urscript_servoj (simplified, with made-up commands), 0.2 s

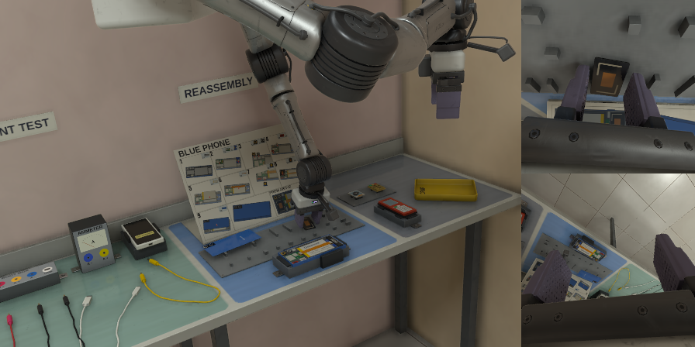R joints 56 12 -71 86 56 -97 66, 508 3 442, 0 0 -100, 0 -100 0, 94. L joints 7 34 -71 63 29 -55 -9, 180 341 29, -19 24 -95, -85 -53 4, 41. Torso joints 737. Camera 398 -1025 721, -23 90 -36, 97 20 -10
right: servoj([0.9762, 0.2133, -1.2445, 1.5041, 0.9753, -1.6876, 1.1576])
right: rq_move(0)
left: servoj([0.1184, 0.5907, -1.2329, 1.1024, 0.5005, -0.9526, -0.1554])
left: rq_move(143)
set_torso([0.737])

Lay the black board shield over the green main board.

left: servoj([0.1166, 0.5796, -1.2312, 1.0715, 0.5049, -0.9226, -0.1676])
